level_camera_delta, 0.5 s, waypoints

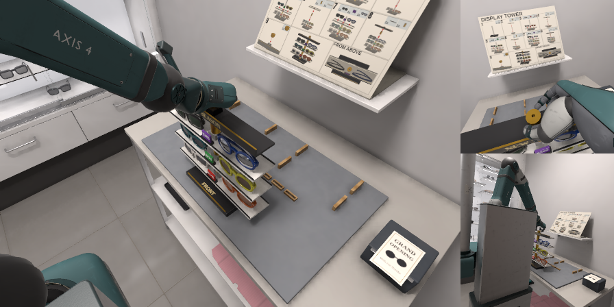R -53 369 543, -22 68 70, 97 13 18, 24, tips 14 20 124, 15 74 125, 6 43 71. Base. Camera 712, -2 71 70, 100 3 0

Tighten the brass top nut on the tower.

R499499505450438460499t500499500i500500500m500500502 B500500500
